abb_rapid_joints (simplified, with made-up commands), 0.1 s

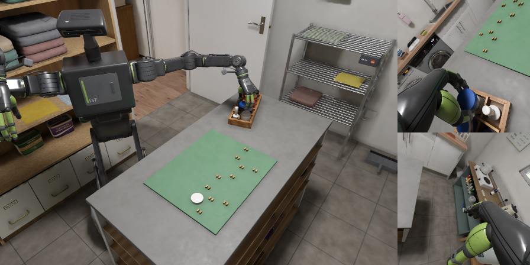R joints 125 64 -80 114 -88 97 -130, 410 -270 381, 0 0 -100, 100 0 0, 96, tips 15 -12 123, 21 106 124, 4 106 125, -13 107 122, -28 104 102. L joints 109 125 -94 84 98 -69 -35, 190 699 129, 0 0 -100, -99 -16 0, 41, tips 15 -16 124, 25 -72 125, 6 -73 125, -10 -42 56, -22 -41 51. Torso joints 423. Base. Camera 1272 53 908, -74 26 -62, 34 94 0
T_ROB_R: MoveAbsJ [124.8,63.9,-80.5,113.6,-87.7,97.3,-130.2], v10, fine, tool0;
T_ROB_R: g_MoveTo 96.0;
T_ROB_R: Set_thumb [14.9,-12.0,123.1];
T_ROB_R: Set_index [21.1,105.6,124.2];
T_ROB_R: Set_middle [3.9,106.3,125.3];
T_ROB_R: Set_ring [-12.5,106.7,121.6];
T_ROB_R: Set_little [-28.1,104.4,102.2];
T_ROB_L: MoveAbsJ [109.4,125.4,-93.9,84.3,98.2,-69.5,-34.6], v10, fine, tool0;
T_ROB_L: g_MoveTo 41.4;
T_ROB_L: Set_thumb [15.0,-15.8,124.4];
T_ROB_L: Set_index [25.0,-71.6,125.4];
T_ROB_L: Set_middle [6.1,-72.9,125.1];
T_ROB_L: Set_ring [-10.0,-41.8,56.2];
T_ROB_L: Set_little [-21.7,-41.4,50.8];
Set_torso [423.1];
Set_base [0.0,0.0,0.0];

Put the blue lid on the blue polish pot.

T_ROB_L: MoveAbsJ [109.4,124.7,-93.4,75.6,99.0,-70.0,-40.2], v400, fine, tool0;
T_ROB_L: g_MoveTo 26.8;
T_ROB_L: Set_thumb [18.2,-55.8,111.6];
T_ROB_L: Set_index [21.8,-50.2,119.4];
T_ROB_L: Set_middle [5.1,-53.0,118.1];
T_ROB_L: Set_ring [-10.6,-41.3,56.9];
T_ROB_L: Set_little [-21.4,-41.4,50.7];
